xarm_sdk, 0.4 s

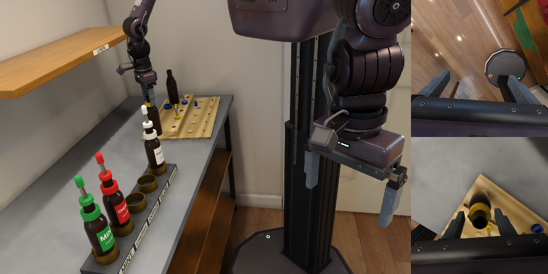R 207 -553 170, 1 0 -100, -11 -99 0, 56. L 336 365 297, 0 0 -100, 0 -100 0, 110. Base. Camera 705 550 637, -49 -72 -49, -79 61 -11
right.set_servo_cartesian([207.4, -552.5, 169.7, -180.0, -0.7, -6.2])
right.set_gripper_position(430)
left.set_servo_cartesian([335.5, 364.6, 296.7, 180.0, 0.1, 0.0])
left.set_gripper_position(850)
base.move(0.0, 0.0, 0.0)

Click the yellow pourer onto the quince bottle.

right.set_servo_cartesian([207.5, -553.1, 181.9, -180.0, -0.8, -6.2])
right.set_gripper_position(435)
left.set_servo_cartesian([335.3, 364.4, 296.9, 179.9, 0.0, 0.0])
base.move(-0.2, 0.0, 0.0)
